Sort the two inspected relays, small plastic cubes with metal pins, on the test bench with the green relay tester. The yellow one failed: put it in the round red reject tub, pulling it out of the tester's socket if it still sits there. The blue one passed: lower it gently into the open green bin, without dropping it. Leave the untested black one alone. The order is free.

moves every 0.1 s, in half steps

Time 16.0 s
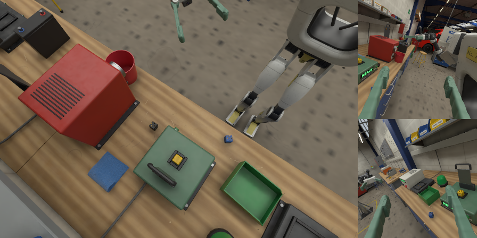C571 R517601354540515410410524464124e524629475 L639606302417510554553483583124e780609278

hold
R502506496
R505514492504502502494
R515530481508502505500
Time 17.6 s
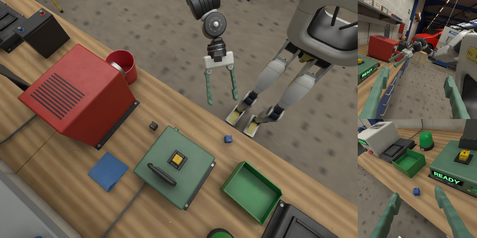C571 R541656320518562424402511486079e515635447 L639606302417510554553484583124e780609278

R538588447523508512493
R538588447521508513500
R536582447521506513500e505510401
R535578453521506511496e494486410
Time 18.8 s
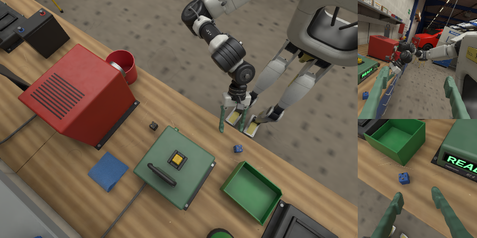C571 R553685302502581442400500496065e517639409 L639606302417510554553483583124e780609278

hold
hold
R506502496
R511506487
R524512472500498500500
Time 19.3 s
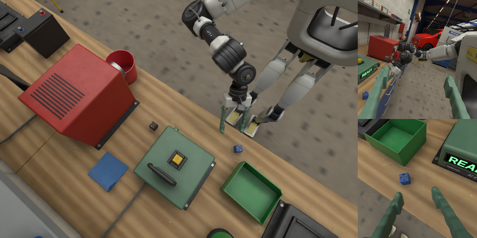C571 R555686300502581441400500496065e518640408 L639606302417510554553483583124e780609278

R535516459
R543522451500496500500
R542530445
R531540452498498500500
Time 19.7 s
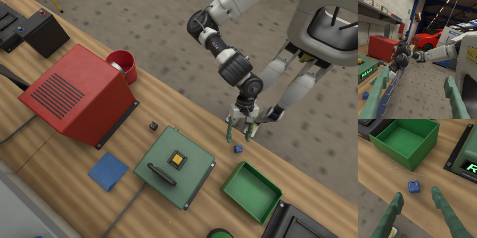C571 R563691290504581442400500493065e524644398 L639606302417510554553483583124e780609278

R514544465498500500492
R504540478
R501532484500500500485
R501524488
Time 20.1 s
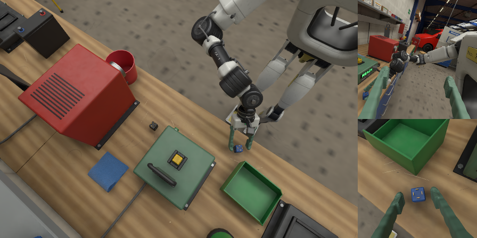C571 R565699284504581442400500493055e528647396 L639606302417510554553483583124e780609278

R501518490
hold
R500502498498500500500
hold
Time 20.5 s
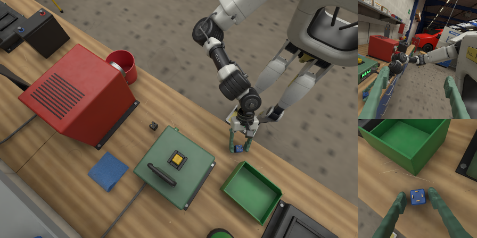C571 R565702283504581441400500493050e529648396 L639606302417510554553483583124e780609278

R500500500500500500460
R500500500500500500460
R500500500500500500460
hold
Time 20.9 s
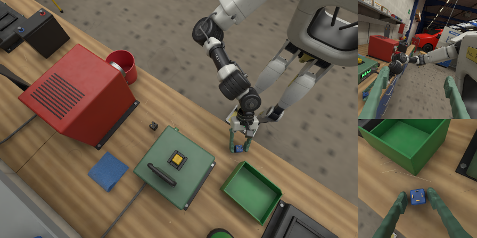C571 R565702283504581441400500493040e529648396 L639606302417510554553483583124e780609278

R500498500500500500460
hold
hold
hold
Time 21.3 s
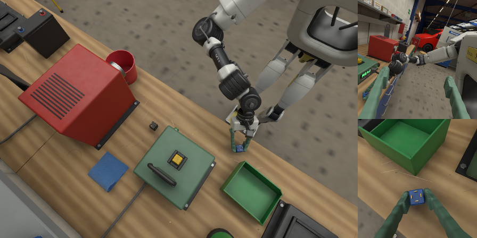C571 R565702283504581441400500493028e529648396 L639606302417510554553483583124e780609278

hold
hold
R500490500
R500478500
R500458500
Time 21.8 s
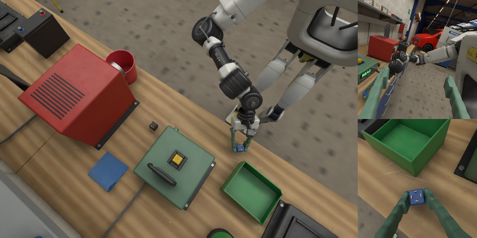C571 R565698283504581441400500493028e528647395 L639606302417510554553483583124e780609278

R500440498
R501424490
R503418482e486448447
R506418470502506500500e479420431
